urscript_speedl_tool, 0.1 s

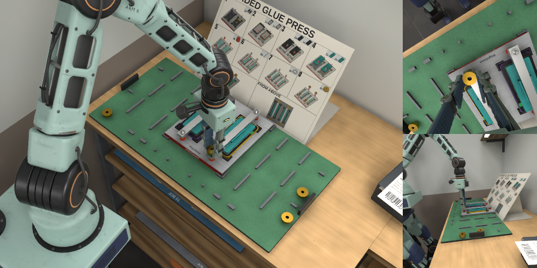R 41 1057 802, 0 100 0, -57 1 82, 27. Base. Camera 1137, 1 78 62, 100 -1 0

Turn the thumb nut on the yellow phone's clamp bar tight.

speedl(in_tool([-0.056, 0.004, -0.020, -0.04, -0.17, 0.09]), a=5)
rq_move(219)
set_base([0.000, 0.000, 0.00])
